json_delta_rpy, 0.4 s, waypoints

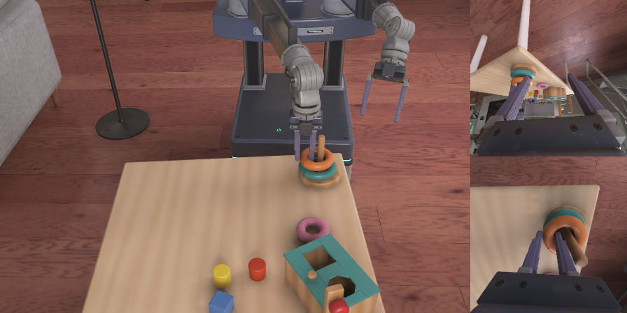R 754 42 68, 0 0 -100, 0 100 0, 25. L 638 244 127, 63 -21 -75, 32 95 0, 80. Camera 1775 17 877, -78 -12 -62, -11 99 -6

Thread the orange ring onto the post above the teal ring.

{"right": {"position": {"x": -0.9, "y": 0.4, "z": -9.2}, "rotation": {"roll": 0.2, "pitch": 0.2, "yaw": 0.0}, "grip": 0.24}, "left": {"position": {"x": -0.9, "y": -0.1, "z": -7.6}, "rotation": {"roll": 0.1, "pitch": -0.1, "yaw": 0.0}}}
